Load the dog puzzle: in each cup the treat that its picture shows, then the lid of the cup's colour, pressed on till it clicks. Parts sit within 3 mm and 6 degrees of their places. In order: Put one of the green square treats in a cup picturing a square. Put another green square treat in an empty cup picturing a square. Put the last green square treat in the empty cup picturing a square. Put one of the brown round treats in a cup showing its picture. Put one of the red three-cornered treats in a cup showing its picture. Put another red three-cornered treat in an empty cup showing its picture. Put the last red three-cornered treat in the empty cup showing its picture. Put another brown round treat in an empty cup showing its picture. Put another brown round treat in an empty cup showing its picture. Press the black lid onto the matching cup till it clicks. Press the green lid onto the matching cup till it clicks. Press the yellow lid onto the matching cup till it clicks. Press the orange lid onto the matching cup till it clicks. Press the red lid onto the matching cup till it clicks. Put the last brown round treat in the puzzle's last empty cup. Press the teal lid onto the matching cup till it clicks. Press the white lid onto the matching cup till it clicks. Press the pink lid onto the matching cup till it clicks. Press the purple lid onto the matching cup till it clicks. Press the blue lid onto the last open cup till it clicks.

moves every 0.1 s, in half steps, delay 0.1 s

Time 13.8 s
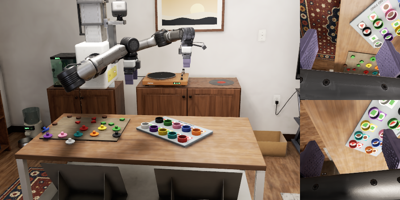C518 R475600638500600500515500599094e409585601 L552597714500600500485500401094e520564788

hold
R500496500 L500496500
R500488500e500488500 L500488500e500488500
R500474500e500474500 L500474500e500472500
R500460500e500460500 L500460500e500460500
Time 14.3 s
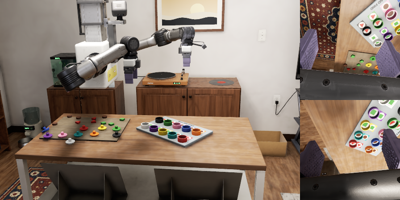C518 R475596638500600500515500599094e409583601 L552593714500600500485500401094e520562788

R500452500e502454501 L500452500e500456500
R500446500e502450501 L500446500e499452497
R500450500e502452501 L500450500e499454497
R500454500e500458500 L500456500e498458499
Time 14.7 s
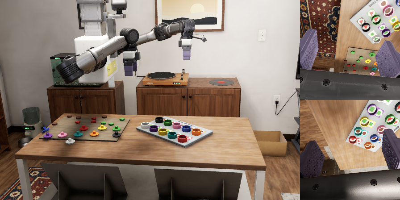C518 R475585638500600500515500599094e409573601 L552582714500600500485500401094e520552788

R500464500e500464500 L500466500e500464500
R500468500e500466500 L500466500e500464500
R500466500e500464500 L500466500e502464501
R500460500e500460500 L500460500e502460501
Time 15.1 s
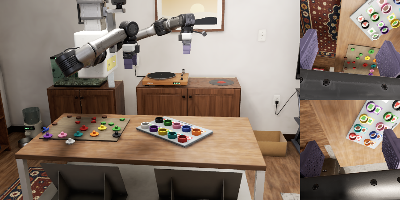C518 R474579638500600500515500599094e409565601 L552576714500600500485500401094e520544788

R500456500e500456500 L500456500e500456500
R500456500e500456500 L502456501e500456500
R500456500e500456500 L502456501e500458500
R500458500e500456500 L500458500e500458500
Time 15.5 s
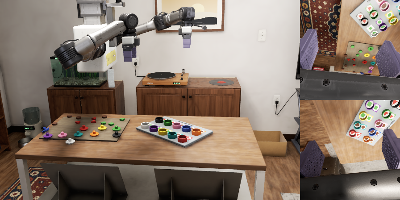C518 R474569638500600500515500599094e409556601 L552566714500600500485500401094e520535788

R500460500e500458500 L498460499e500458500
R500460500e500460500 L500460500e500458500
R500464500e498462499 L500464500e502460501
R500476500e498468499 L500474500e504468502
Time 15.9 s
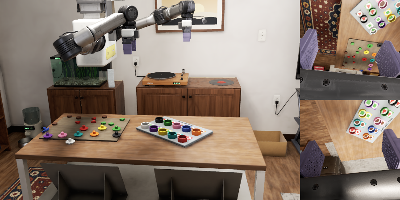C518 R475561638500600500515500599094e409547601 L552558714500600500485500401094e520527788

R500488500
hold
hold
R500498500
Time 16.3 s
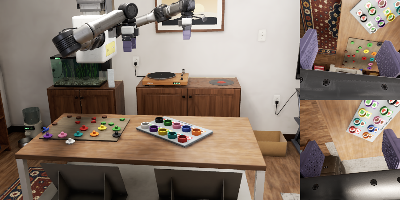C518 R475560638500600500515500599094e409545601 L552557714500600500485500401094e520525788

hold
hold
B502500495
B507500486
B514500475
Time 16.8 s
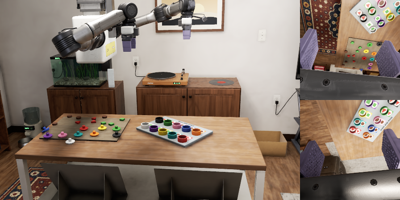C518 R473560636500600500518500598094e407545601 L553557710500600500483500402094e522525786

B520500465
B525501455
B530502445
B535504437
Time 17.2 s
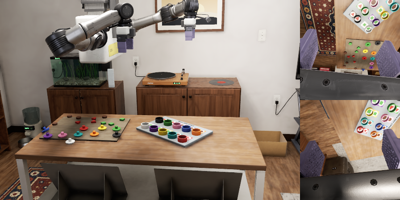C518 R467560628500600500531500595094e398545602 L556557690500600500469500405094e535525771

B539506431
B542508425
B545510421
B546514418
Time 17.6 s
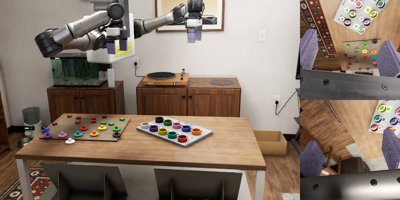C518 R458560620500600500549500587094e384545608 L557557664500600500452500412094e554525745

B545517417
B544519417
B542521419
B538523423
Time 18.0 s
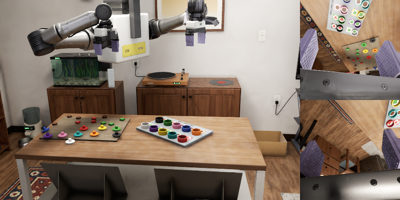C518 R446560617500600500570500571094e372545623 L553557633500600500430500428094e569525715

B534523428
B529522433
B525521440
B520519449
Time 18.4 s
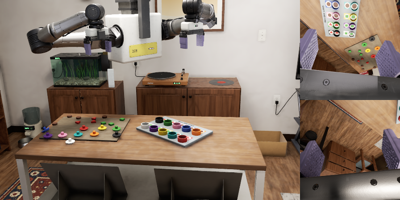C518 R436560620500600500582500557094e365545641 L545557616500600500418500443094e576525692

B516516459
L500500500 B511512469
B507508480
B503504490
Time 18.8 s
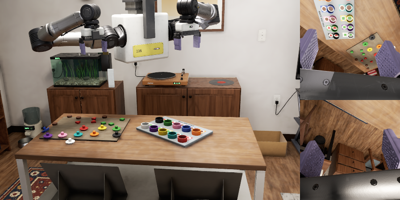C518 R433560623500600500587500550094e363545651 L541557611500600500414500449094e578525682

B502503494
B504505488
B508510477
B512515465
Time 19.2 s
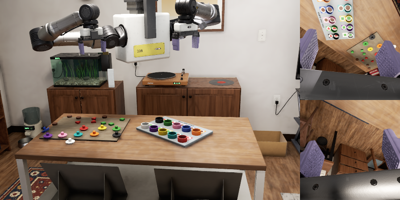C518 R431560625500600500589500546094e362545656 L538557608500600500411500454094e579525678

B515520455
B517525446
B519530438
B521534431
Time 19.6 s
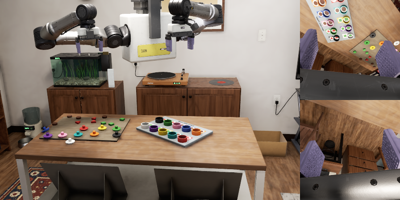C518 R426560633500600500594500533094e363545674 L530557601500600500406500466094e580525663

B521538426
B519541421
B517544418
B516546416
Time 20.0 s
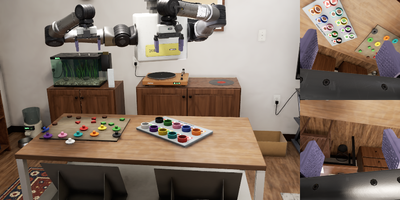C518 R422560652500600500600500508094e369545703 L514557594500600500400500491094e579525645

B513547417
B510547419
B506545422
B503542427
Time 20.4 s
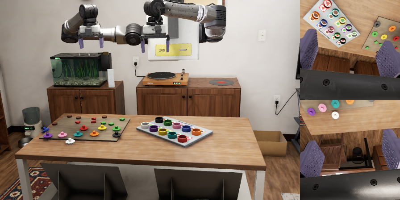C518 R424560671500600500599500487094e385545736 L502557596500600500401500512094e575525630

B501538433
B500533440
B498528448
B497522457
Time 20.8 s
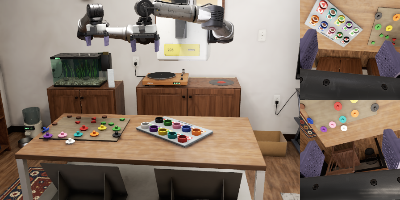C518 R428560691500600500595500470094e402545761 L492557603500600500404500530094e570525623

B497517467
B498511479
B499506490
hold
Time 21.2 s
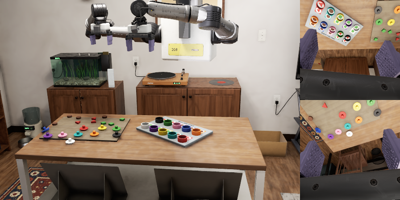C518 R431560699500600500593500463094e410545771 L488557607500600500407500536094e567525621

hold
hold
hold
R503518499500502500500 L518500499
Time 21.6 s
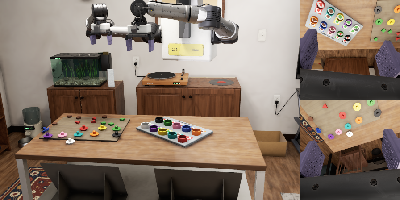C518 R431560699500600500593500463094e410545771 L489557607500600500407500536094e568525621

R507540499500504500466 L539500499
R512566498500508500500 L566500497
R514584497500510500500 L583500497
R517596496500510500500 L597500496
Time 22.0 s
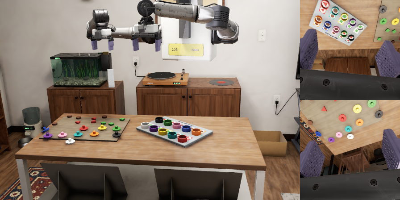C518 R433572698500600500591500459090e410550773 L500557606500600500407500536094e580525616

R517604494500510500500 L604500495e605496476
R517604494500512500500 L607500496
R517606496500512500500 L608498494
R517606496498512499500 L607500496
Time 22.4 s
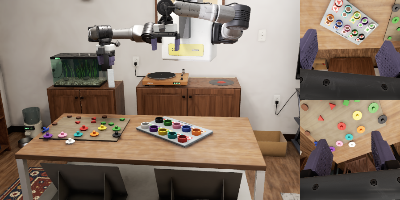C518 R437594697500600501587500451060e411553774 L522557605500600499407500536094e603525611

R517606496498512499500 L607500496
R517604496500512500500 L607500496e604506505
R517604496500512500500 L608500494e603506512
R515604495500512500500e489502459 L606500493e602508515
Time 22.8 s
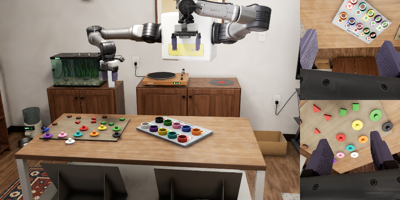C518 R440616696500600500583500444060e409552770 L545557604500600500407500536094e625527612

R515606495500512500500 L607500496
R517620496500512500500 L607500496
R521630496500514500500e488530433 L605500495
R520608497500512500500 L597500496
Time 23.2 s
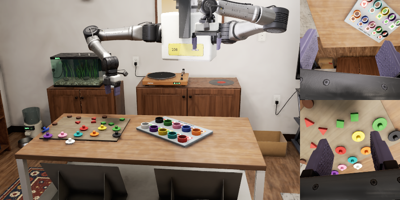C518 R443639695500600500578500437060e407555758 L567557603500600500407500536094e645530617

R513586499500510500500 L585500498
R509564499498506499500 L564500496
R506544500500504500500 L545500497
R503522499 L522500500
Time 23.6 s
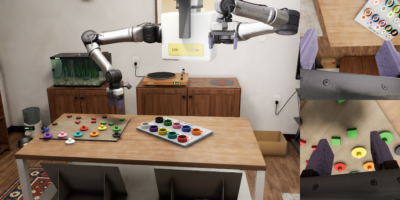C518 R446654695500600500574500433060e406560750 L582557602500600500407500536094e657533623

hold
L500500500
hold
R498500499
R492510493500502500500
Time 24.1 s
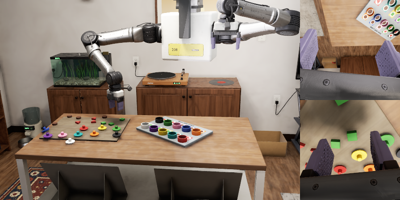C518 R446654695500600500574500433060e406561749 L582557602500600500407500536094e658533623

R484520485500504500500
R478532480500506500500
R475540477498506499472
R478536480
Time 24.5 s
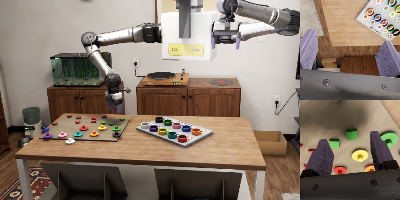C518 R442659692500600500572500431060e407563744 L582557602500600500407500536094e658533623

R484526485500502500500
R492514493
R497504497500502500500
hold
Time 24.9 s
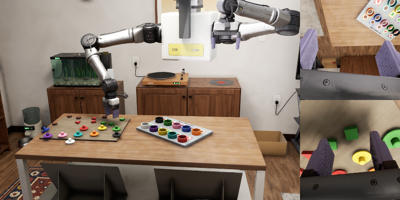C518 R439664689500600500571500429050e407564742 L582557602500600500407500536094e658533623

hold
hold
hold
R497514497
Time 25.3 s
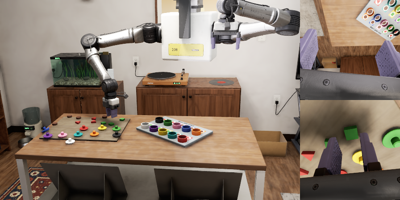C518 R439664689500600500570500429032e407564742 L582557602500600500407500536094e658533623

R493528491
R492542488500498500500
R493546491e508532481
R497540497
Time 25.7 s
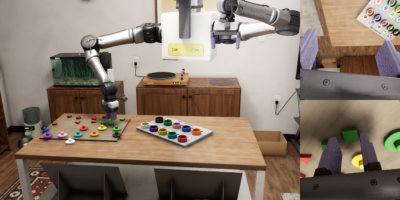C518 R438672687500600500571500430032e408569738 L582557602500600500407500536094e658533623

R500528500
R498512499
hold
hold
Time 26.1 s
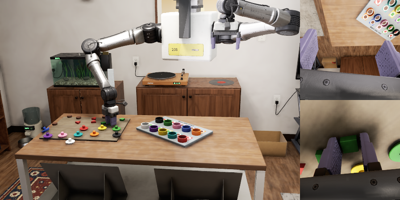C518 R438675687500600500571500430032e408571737 L582557602500600500407500536094e658533623

hold
R500500500499500502487
hold
R502500501500500500500
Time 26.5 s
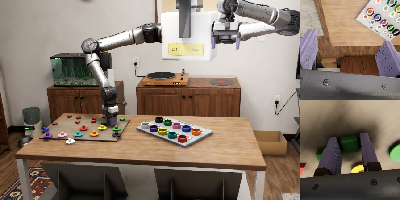C518 R438675687500600500571500430032e408571737 L582557602500600500407500536094e658533623

hold
hold
hold
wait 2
R501482498
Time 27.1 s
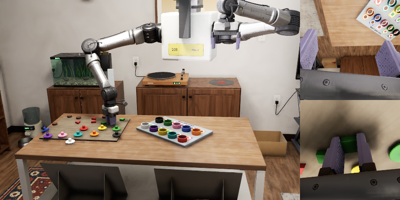C518 R438675687500600500571500430023e408571737 L582557602500600500407500536094e658533623

R503458497
R515432491
R529418482
R553422470
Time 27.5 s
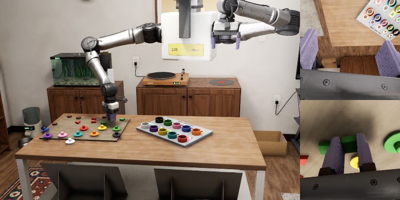C518 R441663685500600499571500430023e407566740 L582557602500600500407500536094e658533623

R573438458e502490451
R590462448
R595482446
R600496446
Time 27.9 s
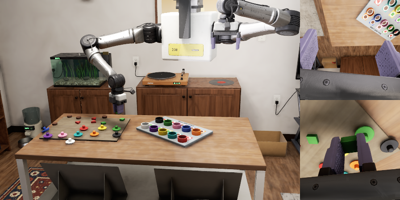C518 R455654677500600500571500430023e409567727 L582557602500600500407500536094e658533623

R601500444500502500500
R601500444e544526393
R601500444e552524394
R599500443e558524400
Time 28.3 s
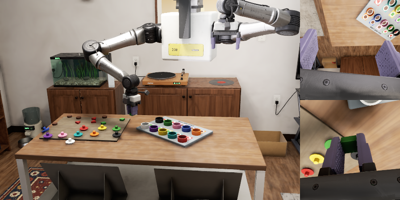C518 R476653665499600500570500429023e417572704 L582557602500600500407500536094e658533623

R600502446501500498500e564526407
R599504443
R598508445
R589514450
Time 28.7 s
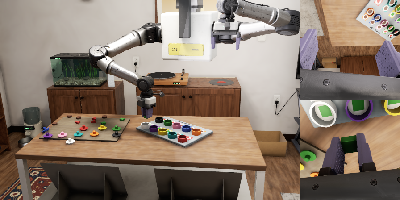C518 R499654652500600501570500429023e432578686 L582557602500600500407500536094e658533623

R578524456
R551532471500502500500
R528532485
R509520495
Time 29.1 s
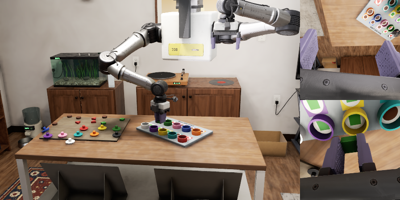C518 R511659645500600501570501428023e443584678 L582557602500600500407500536094e658533623

hold
R498500499
hold
hold
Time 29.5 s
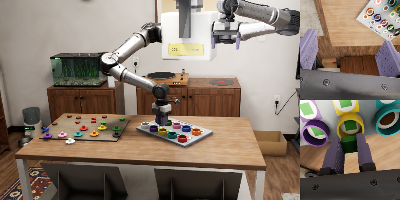C518 R511661645500600500570500428023e443585677 L582557602500600500407500536094e658533623

hold
R502512501
R504526502500498500500
R506532502
R504530502
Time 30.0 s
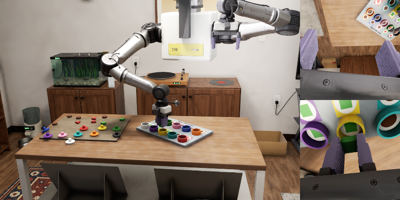C518 R512665645500600501570500429023e444587678 L582557602500600500407500536094e658533623

R502524501
R500518500
R500510500
R500504500
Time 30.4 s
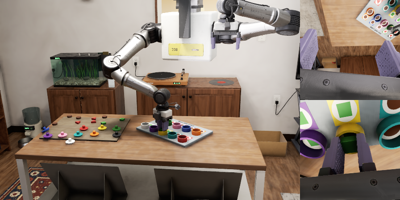C518 R512669645500600500570500429023e446589678 L582557602500600500407500536094e658533623

hold
hold
R500500500500500500512
hold
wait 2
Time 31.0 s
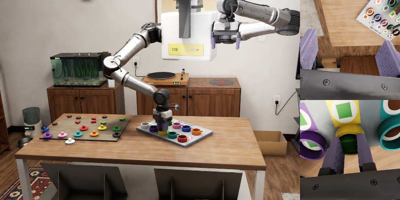C518 R512669645500600500570500429032e446589678 L582557602500600500407500536094e658533623

hold
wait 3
R497482501
R493460506500502500504
R482442517498512499500
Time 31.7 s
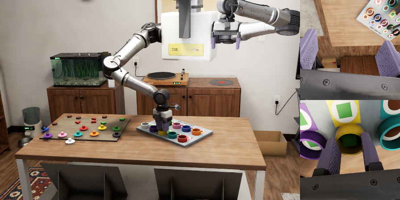C518 R512667645500600500570500429035e444587678 L582557602500600500407500536094e658533623

R471438529500524500500
R453448546500534500500
R443462557500538500500
R436480567500538500500
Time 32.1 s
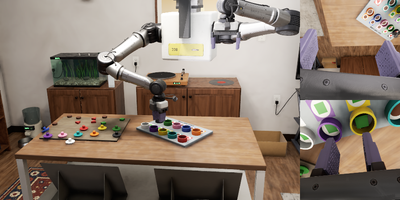C518 R505655653500600500556500417039e433582687 L582557602500600500407500536094e658533623

R434490568500538500500e437488576
R431498569502538501500e442488580
R431500569502538501500e446490586
R433502570500538500500e449490594
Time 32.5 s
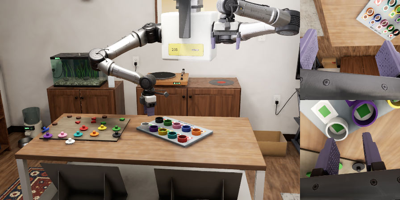C518 R489653669500600500528500404039e420580703 L582557602500600500407500536094e658533623

R432502572500538500500
R431500569500538500500
R432500567500538500500
R432502567500538500500
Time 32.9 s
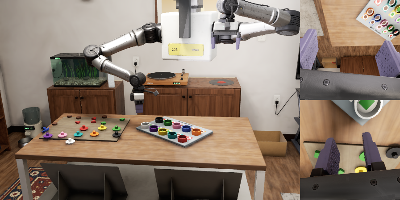C518 R477653682500600499504499400039e411577725 L582557602500600500407500536094e658533623

R434504568500538500500
R434510568502538501500
R434518566502538501500
R443530557500536500500
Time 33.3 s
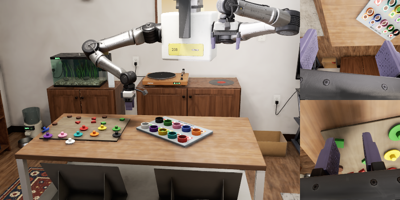C518 R463655696500600500476500403039e408571747 L582557602500600500407500536094e658533623

R456542545500530500500
R474544526500522500500
R488536513500512500500
R497520503500506500500
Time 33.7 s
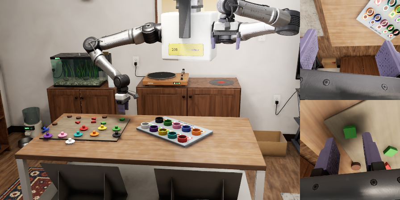C518 R455664704500600500457500410039e408571753 L582557602500600500407500536094e658533623

hold
hold
hold
hold
R492512503e499498497
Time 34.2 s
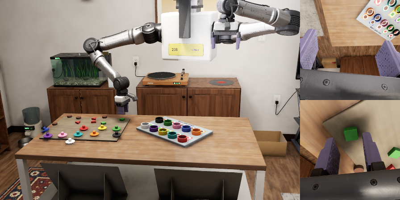C518 R455665704500600500456500410039e409571753 L582557602500600500407500536094e658533623

R487526506e501504492
R487538506500498500500
R492544503
R497538503
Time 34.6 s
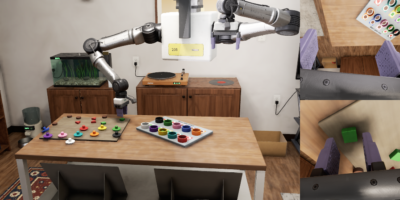C518 R452672705500600500457500410039e409573751 L582557602500600500407500536094e658533623

R499526502
R499514502
hold
hold
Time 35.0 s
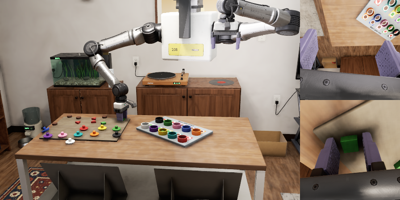C518 R452675705500600500457500410039e409575750 L582557602500600500407500536094e658533623

hold
R500498500500500500480
hold
hold
hold
